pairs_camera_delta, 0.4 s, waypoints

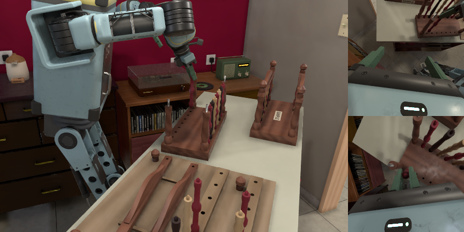R 84 -176 1290, 38 76 53, 38 39 -84, 16. L -35 -382 1509, 51 86 -2, -59 33 -74, 110. Base. Camera 585, 2 -91 -42

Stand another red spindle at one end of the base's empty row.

R: position x=+0 y=+4 z=+1 grip=-16 | L: position x=+0 y=+0 z=+0 | base forward=+0 left=+0 turn_left=+0.0
